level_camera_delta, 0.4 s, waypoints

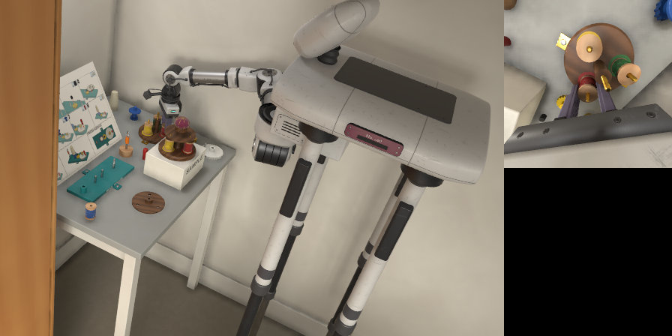R -81 1119 1769, 1 100 -1, -37 1 93, 31. Base. Camera 1170, 13 57 81, 97 -23 0

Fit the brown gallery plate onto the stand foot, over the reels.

R500503500500500500515 B500500500
